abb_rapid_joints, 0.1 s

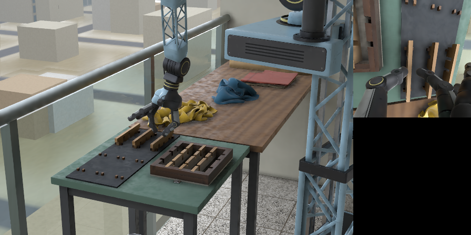R joints 5 79 -17 88 -99 -27 79, 737 -161 70, 18 16 -97, 94 26 21, 19, tips 0 -22 176, 30 125 157, 0 20 178, -30 120 162. Torso joints 865. Camera -656 1460 856, 59 -74 -32, -78 -63 0
MoveAbsJ [5.1,78.6,-17.2,87.7,-98.6,-27.3,78.7], vmax, fine, tool0;
g_MoveTo 19.4;
Set_thumb [0.0,-22.4,176.0];
Set_index [30.3,124.6,156.9];
Set_middle [0.0,20.3,177.9];
Set_ring [-30.3,119.5,161.5];
Set_torso [865.1];

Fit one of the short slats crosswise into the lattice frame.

MoveAbsJ [5.2,78.7,-17.0,87.7,-98.3,-27.1,78.4], vmax, fine, tool0;
Set_thumb [0.0,-22.8,176.1];
Set_middle [0.0,19.9,178.1];
Set_ring [-30.3,122.8,158.3];
